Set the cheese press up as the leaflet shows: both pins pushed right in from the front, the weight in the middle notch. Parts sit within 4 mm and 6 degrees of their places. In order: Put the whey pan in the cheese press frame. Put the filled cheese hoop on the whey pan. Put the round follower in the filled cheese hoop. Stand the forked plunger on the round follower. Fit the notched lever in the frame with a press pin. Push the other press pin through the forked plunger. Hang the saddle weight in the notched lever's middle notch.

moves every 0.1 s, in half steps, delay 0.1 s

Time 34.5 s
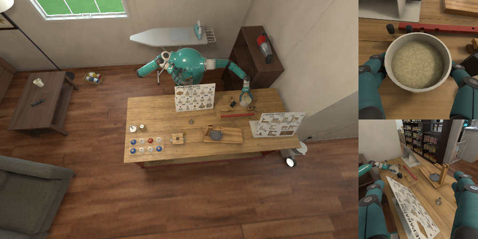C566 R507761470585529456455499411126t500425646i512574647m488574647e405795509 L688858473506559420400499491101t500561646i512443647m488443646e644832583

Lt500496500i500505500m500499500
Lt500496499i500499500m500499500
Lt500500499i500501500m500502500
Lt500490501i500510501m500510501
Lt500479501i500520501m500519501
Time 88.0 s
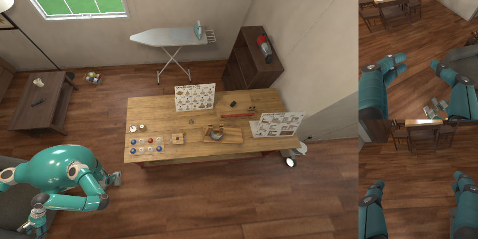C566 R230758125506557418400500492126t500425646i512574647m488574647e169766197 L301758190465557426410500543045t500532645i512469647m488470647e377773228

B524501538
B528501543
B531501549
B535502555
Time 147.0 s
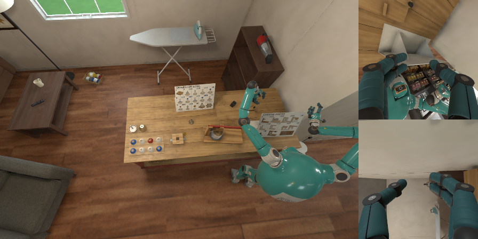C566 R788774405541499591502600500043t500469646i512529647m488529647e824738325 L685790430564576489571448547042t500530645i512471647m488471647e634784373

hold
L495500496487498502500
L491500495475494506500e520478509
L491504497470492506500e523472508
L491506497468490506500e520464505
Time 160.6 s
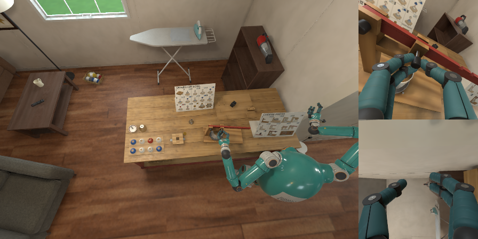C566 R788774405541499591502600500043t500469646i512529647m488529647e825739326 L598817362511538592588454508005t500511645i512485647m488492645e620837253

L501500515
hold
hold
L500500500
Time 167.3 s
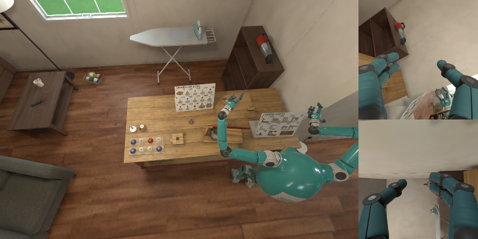C566 R788774405541499591502600500043t500469646i512529647m488529647e825739326 L625766426565496576536414464072t500545646i512456647m488456647e596808317

L557514590496500499500
L557520586495498502500
L556526583494496504500
L553530578492496504500
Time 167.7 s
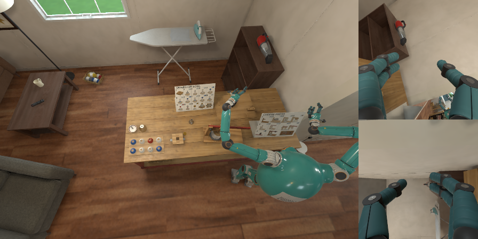C566 R788774405541499591502600500043t500469646i512529647m488529647e825739326 L638769445566498575537413466072t500545646i512456647m488456647e599800331

L552536575491494507500
L551540573490492509500
L553546572490490511500
L555554572487490512500
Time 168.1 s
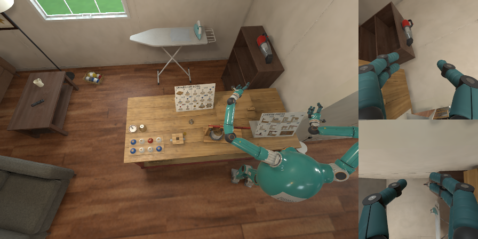C566 R788774405541499591502600500043t500469646i512529647m488529647e825739326 L649777461562507578542413474073t500545646i512456647m488456647e605794343

L556562570484488516500
L556568569483486517500
L555574562482484521500
L552582552479482524500
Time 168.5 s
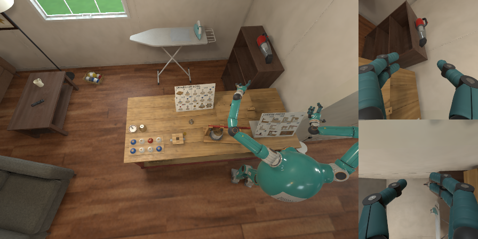C566 R788774405541499591502600500043t500469646i512529647m488529647e825739326 L660790476553523582554417488073t500545646i512456647m488456647e613793355

L547586542476480526500
L541590534473478529500
L531588521472476531500
L521584507472476531500
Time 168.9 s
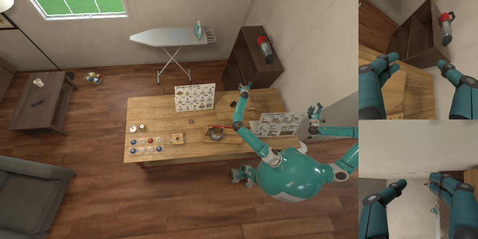C566 R788774405541499591502600500043t500469646i512529647m488529647e825739326 L668807484537543582568427508073t500545646i512456647m488456647e622790366

L511582493472476531500
L504578482472478531500
L497574471473478529500
L491570461473476529500
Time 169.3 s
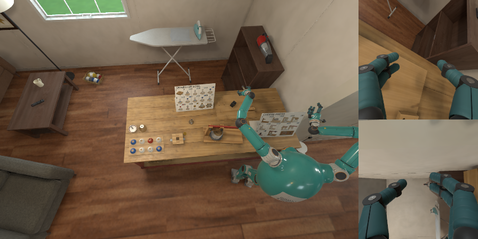C566 R788774405541499591502600500043t500469646i512529647m488529647e825739326 L670828483507567574580452536073t500545646i512456647m488456647e630790372

L482566449470476530500
L479562440471478528500
L475556434472478526500
L471554431472478526500
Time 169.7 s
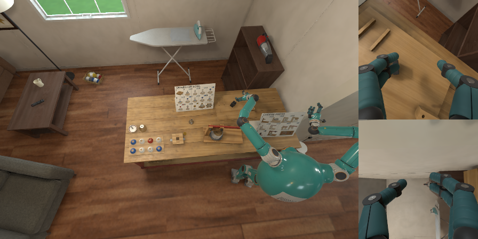C566 R788774405541499591502600500043t500469646i512529647m488529647e825739326 L665842471480579558579478557073t500545646i512456647m488456647e634791375

L474542440478482522500
L481530453484486516500
L488516473490492509500
hold
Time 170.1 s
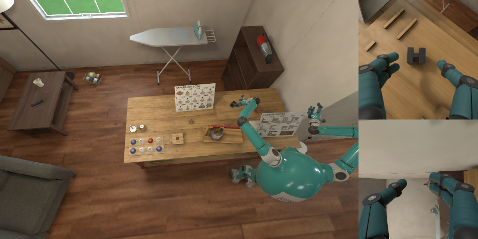C566 R788774405541499591502600500043t500469646i512529647m488529647e825739326 L659850459462582543573498568073t500545646i512456647m488456647e635792376

hold
hold
L495518507t500496500i500505500m500505500
L488536515499500497500
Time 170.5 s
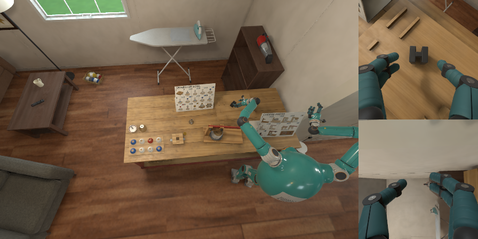C566 R788774405541499591502600500043t500469646i512529647m488529647e825739326 L659850458462582542573499568073t500545646i512456647m488456647e635792376

L485546518t500496500i500505500m500505500e510514508
L487544519t500496500i500505500m500505500
L489536513500500500500t500495500i500505500m500505500
L490528509i500505500m500505500
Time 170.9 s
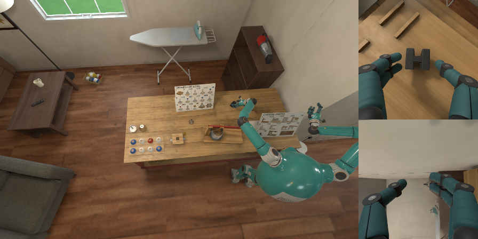C566 R788774405541499591502600500043t500469646i512529647m488529647e825739326 L656860462462583541573499568062t500540646i512462647m488462647e637795377

L494516506t500495500i500505500m500505500
Lt500495500i500505500m500505500
Lt500495500i500505500m500505500
Lt500494500i500505500m500505500
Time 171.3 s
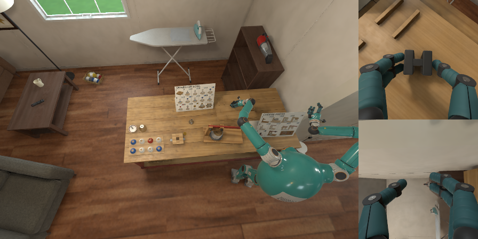C566 R788774405541499591502600500043t500469646i512529647m488529647e825739326 L655863463462583541573499568052t500535646i512467647m488467647e638798378

Lt500494500i500505500m500505500
Lt500494500i500501500m500505500
Lt500498500i500501500m500501500
Lt500489497i500509498m500508498
Lt500479492i500517495m500516495
Lt500472489i500523493m500522493
hold
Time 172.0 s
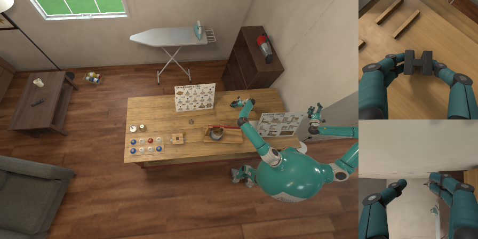C566 R788774405541499591502600500043t500469646i512529647m488529647e825739326 L655863463462583541573499568040t500528646i512471647m488471647e638798378

Lm500522493
L501496498
L501486498
L500470500
L501454503
L503446499
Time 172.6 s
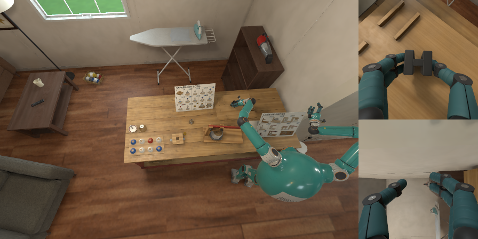C566 R788774405541499591502600500043t500469646i512529647m488529647e825739326 L655859463462583541573499568039t500528645i512472646m488472646e638796377

L503452497
L500460500
L500478500
hold
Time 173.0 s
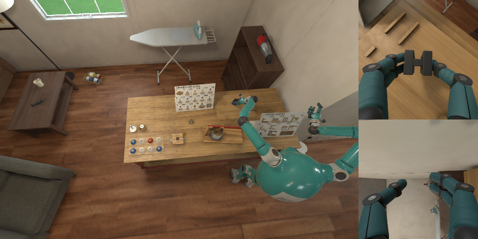C566 R788774405541499591502600500043t500469646i512529647m488529647e825739326 L655850463462583541573499568039t500528645i512472646m488472646e637792377

hold
hold
L502478484499502502500
L501460466499506504500
L501438448499510504500
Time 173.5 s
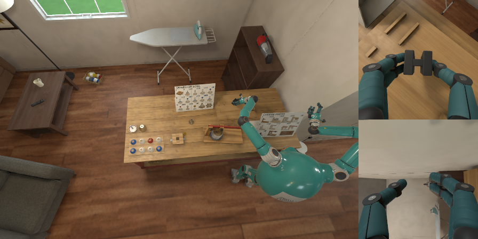C566 R788774405541499591502600500043t500469646i512529647m488529647e825739326 L655849462462583541573500568039t500528645i512472646m488472646e636791376

L502430435498514506500
L502422429498516506500
L502422427496516505500
L501422424497518503500
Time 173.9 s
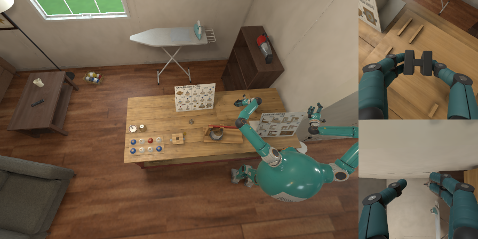C566 R788774405541499591502600500043t500469646i512529647m488529647e825739326 L655835449463582544580503560039t500528645i512472646m488472646e626783368

L501422424497520501500
L500422422497520501500
L500422422496522501500
L499424419496524499500
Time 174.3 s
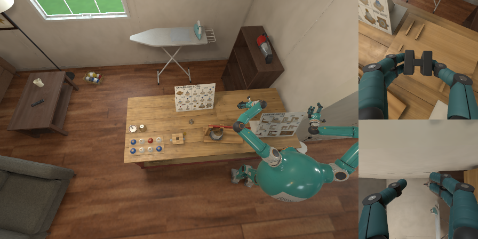C566 R788774405541499591502600500043t500469646i512529647m488529647e825739326 L656819433468582548587505548039t500528645i512472646m488472646e617775356

L497426418497526497500
L496428416495528496500
L496430416495532496500
L496430414496534494500
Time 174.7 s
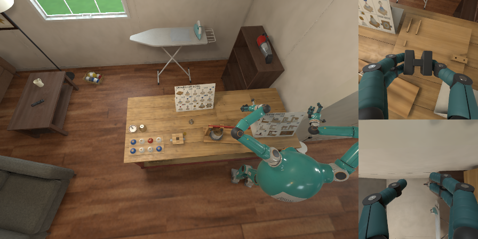C566 R788774405541499591502600500043t500469646i512529647m488529647e825739326 L655805418477583551594505533039t500528645i512472646m488472646e609770341

L494432413496538494500
L491436412496544492500e476506407
L491440410497548490500e477518409
L488448413497552490500
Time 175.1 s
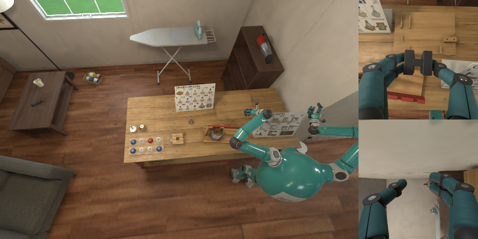C566 R788774405541499591502600500043t500469646i512529647m488529647e825739326 L654790397497585553600502503039t500528645i512472646m488472646e603768321

L486456419496556492500
L485468429496560492500
L484478437498562493500
L482490449499562496500
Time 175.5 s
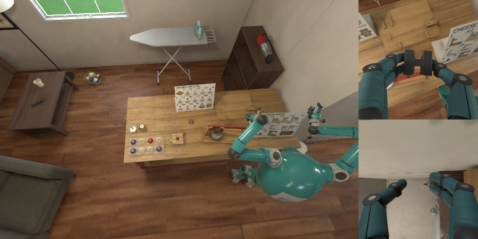C566 R788774405541499591502600500043t500469646i512529647m488529647e825739326 L652781379522586547593496463039t500528645i512472646m488472646e600774305

L482500462501562496500e495532483
L480512472503564497500e496530494
L481522483503564497500e496524501
L479530493505564498500e497514508
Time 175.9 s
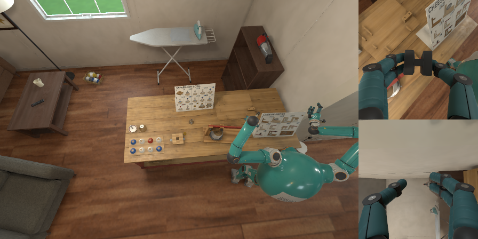C566 R788774405541499591502600500043t500469646i512529647m488529647e825739326 L649781371542584534570494429039t500528645i512472646m488472646e599781300

L480540503506564500500e498508516
L479546512506564500500e498504525
L481548519507560498500e498500531
L485540518507548498500
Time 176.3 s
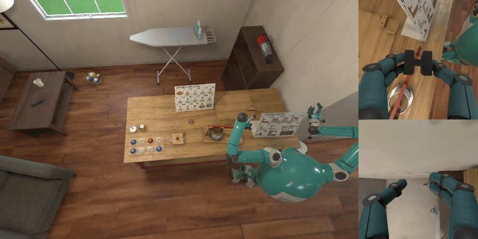C566 R788774405541499591502600500043t500469646i512529647m488529647e825739326 L644789369555583514529496404039t500528645i512472646m488472646e599783303

L488530515504536499500
L493514508502520501500
hold
L501498498
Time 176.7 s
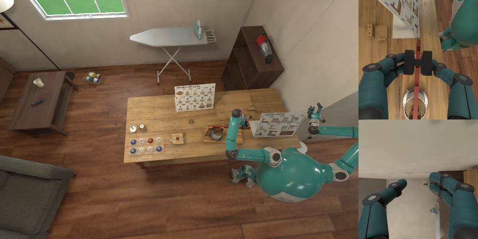C566 R788774405541499591502600500043t500469646i512529647m488529647e825739326 L641797373558581497496500400039t500528645i512472646m488472646e599782308

hold
hold
hold
L500506500
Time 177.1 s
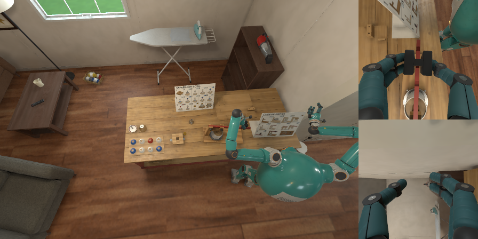C566 R788774405541499591502600500043t500469646i512529647m488529647e825739326 L641797373558582497496500400039t500528645i512472646m488472646e599782307

L502516501499498504500
L502520501
L503518499499500504500
L503510499
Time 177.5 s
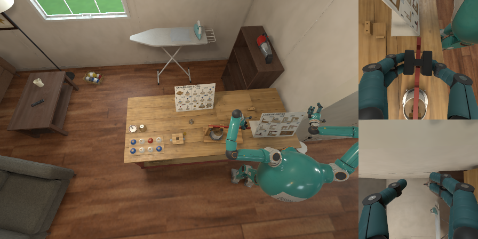C566 R788774405541499591502600500043t500469646i512529647m488529647e825739326 L642801373556583497497499400039t500528645i512472646m488472646e599782307

hold
hold
L500498500497500501500
L500502500
L499506502
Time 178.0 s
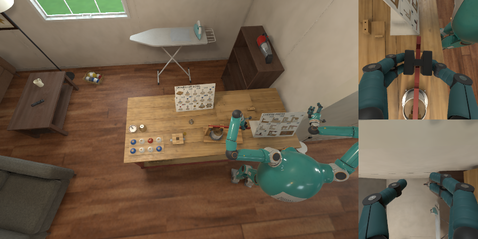C566 R788774405541499591502600500043t500469646i512529647m488529647e825739326 L642802373555583497496498400039t500528645i512472646m488472646e599782307

L498508499
L498508499
L498508499
hold
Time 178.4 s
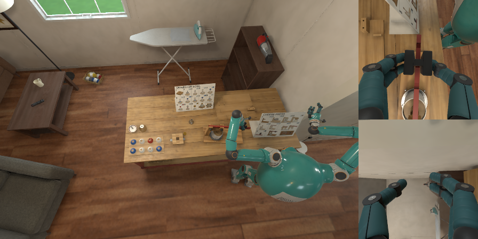C566 R788774405541499591502600500043t500469646i512529647m488529647e825739326 L642804373555583496497497400039t500528645i512472646m488472646e599782306

hold
hold
L501512498
L501528496
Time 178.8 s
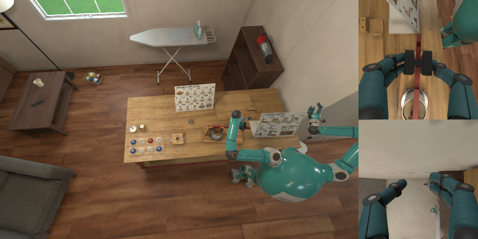C566 R788774405541499591502600500043t500469646i512529647m488529647e825739326 L642806373555583496496497400039t500528645i512472646m488472646e598782306

L499534496
L499530497e500512489
L499526497
L500520500502500501500
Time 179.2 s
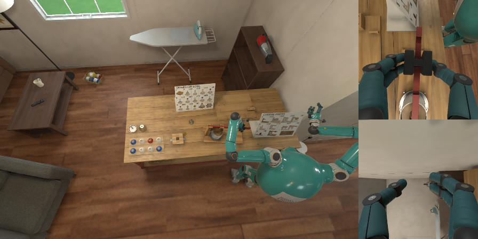C566 R788774405541499591502600500043t500469646i512529647m488529647e825739326 L642813372555583496496497400039t500528645i512472646m488472646e598784304

L500516500
L500516500
L498510499
hold
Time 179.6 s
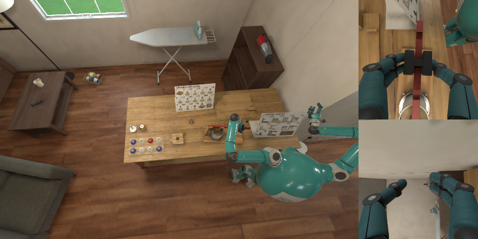C566 R788774405541499591502600500043t500469646i512529647m488529647e825739326 L642817372555583496496498400039t500528645i512472646m488472646e598785302

hold
hold
L500502500t500480493i500517495m500517495
L500500500t500493498i500506499m500506499
Lt500501500i500499500m500499500
